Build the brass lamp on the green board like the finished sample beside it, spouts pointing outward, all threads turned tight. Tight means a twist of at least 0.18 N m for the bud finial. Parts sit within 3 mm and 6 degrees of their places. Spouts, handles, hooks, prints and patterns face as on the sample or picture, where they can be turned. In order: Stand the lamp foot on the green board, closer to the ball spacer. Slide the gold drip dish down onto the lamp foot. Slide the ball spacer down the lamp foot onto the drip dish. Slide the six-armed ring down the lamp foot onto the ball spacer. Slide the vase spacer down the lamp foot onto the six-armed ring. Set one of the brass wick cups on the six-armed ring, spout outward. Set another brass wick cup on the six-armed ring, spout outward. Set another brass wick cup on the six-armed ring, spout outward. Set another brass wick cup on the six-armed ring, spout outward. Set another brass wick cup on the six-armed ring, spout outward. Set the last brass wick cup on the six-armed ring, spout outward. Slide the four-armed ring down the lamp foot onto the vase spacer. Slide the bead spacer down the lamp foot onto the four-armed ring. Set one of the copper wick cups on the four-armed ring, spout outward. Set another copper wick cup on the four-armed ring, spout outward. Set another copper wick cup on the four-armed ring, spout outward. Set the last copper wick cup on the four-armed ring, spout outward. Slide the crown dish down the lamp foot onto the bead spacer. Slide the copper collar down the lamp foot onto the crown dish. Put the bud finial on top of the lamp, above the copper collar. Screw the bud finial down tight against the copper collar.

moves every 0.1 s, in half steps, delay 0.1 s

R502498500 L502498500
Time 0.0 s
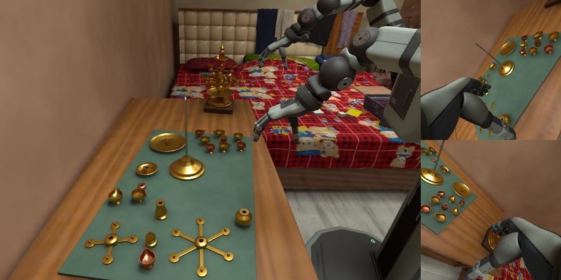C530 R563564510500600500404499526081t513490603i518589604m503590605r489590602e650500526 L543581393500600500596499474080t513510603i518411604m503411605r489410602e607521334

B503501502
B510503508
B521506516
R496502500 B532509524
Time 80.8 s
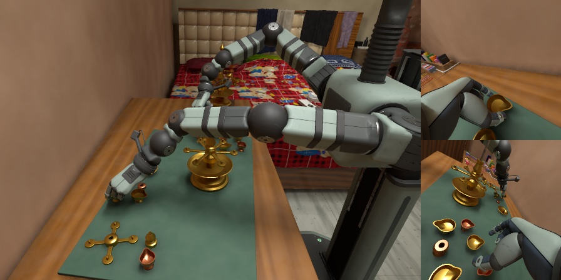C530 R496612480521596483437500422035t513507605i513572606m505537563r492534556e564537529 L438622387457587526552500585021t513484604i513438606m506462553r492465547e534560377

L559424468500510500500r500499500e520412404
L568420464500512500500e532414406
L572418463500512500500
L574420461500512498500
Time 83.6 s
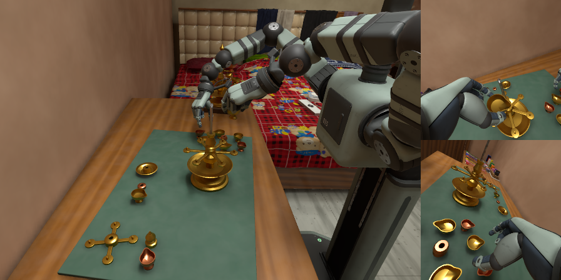C530 R497612480521596483437500422035t513507605i513572606m505537563r492534556e563537529 L515574416487587547597501525021t513484604i513438606m506462553r492464547e570513341

L486584564500510500500
L488576553
L493558536502504502500
L498534519
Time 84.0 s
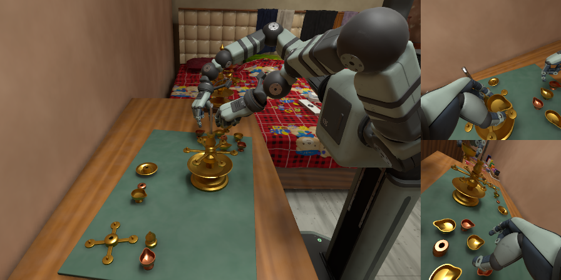C530 R496612480521596483437500422035t513507605i513572606m505537563r492534556e563537529 L512590428490587548598501520021t513484604i513438606m506462553r492464547e558517354

L501514506
L502502500500500500500
hold
hold
hold
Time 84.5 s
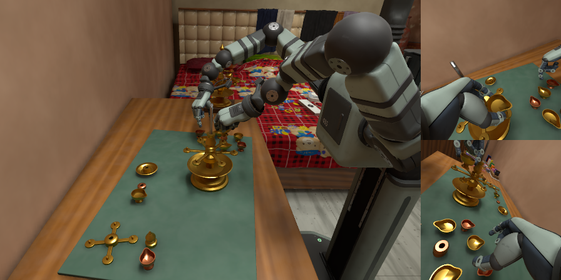C530 R497612480521596483437500422035t513507605i513572606m505537563r492534556e563537529 L512592429490587548598501519021t513484604i513438606m506462553r492464547e557517355

hold
L500498498
L498498498
hold
hold
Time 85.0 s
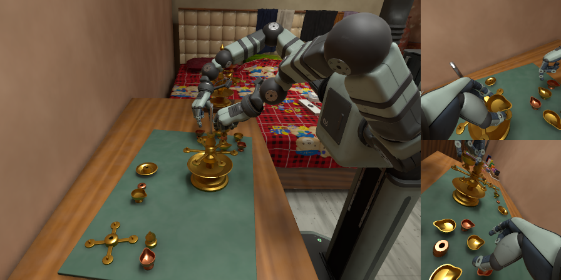C530 R497612480521596483437500422035t513507605i513572606m505537563r492534556e563537529 L512592429490587548598501519021t513484604i513438606m506462553r492464547e557518355

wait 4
R498506490 L502508508502498502500
R494518481502500502500 L501518516502496502500
R493534473 L501524514502496502500t502491499
R496546470t500502500i500499500 L501522506
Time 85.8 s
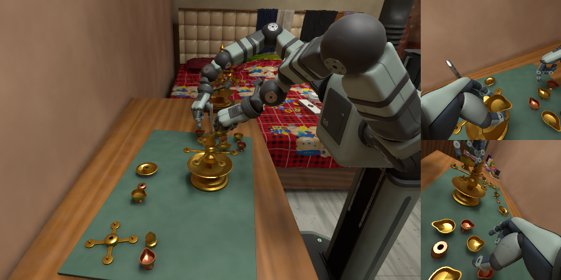C530 R495614478520597484437500422035t513507605i513572606m505537563r492534556e560539527 L512595431488587549598501521021t513484604i513438606m506462553r492464547e555519359

R504548477t500505500i500496500e479530498 L502520500
R509544486e486528503 L504514499
R511532494t500504500i500496500 L504508499
R507522496t500504500i500495500
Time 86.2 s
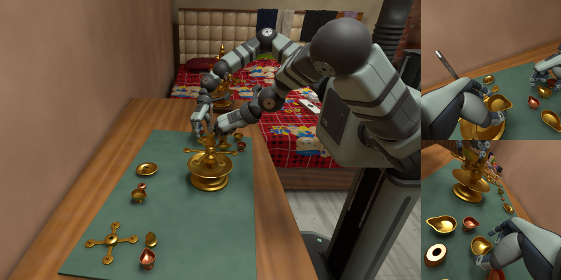C530 R496625474520597484437500422029t513511605i513568606m505537563r492534556e557544527 L511599432488586549598501522021t514484605i513438606m506462553r492464547e553520361

Rt500504500i500495500
R504502497i500495500
Rt500504500i500494500
Rt500504500i500494500
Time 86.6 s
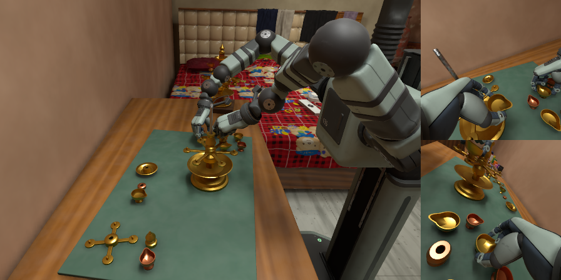C530 R496627473520597484437500422023t513514605i513563606m505537562r492534556e557544527 L511599432488586549598502522021t514484605i513438606m506462553r492464547e553520361

Rt500501500i500498500
Rt500505499i500495499m500500499r500500499
Rt500509498i501491498m500500497r500500497
Lt499491498
R502496498t500510498i501490498m500500497
R502488498t501510499m500500497r500500498 L504502497
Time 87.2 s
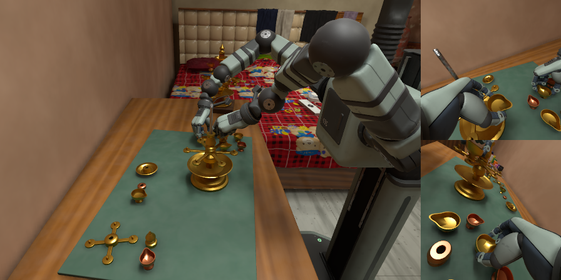C530 R496627474520597484437500422021t512515604i513561606m505537560r492534553e557544527 L511599432488586549598501522021t513484604i513438606m506462553r492464547e553520361

R502476498r500500498 L504506497t500493499i500507499
R500460492m500500497r500500498 Lt501498500i500502500
R495442485500500502500 Lt501500500i500499500
R489428465m500500498r500500498 Lt501501500
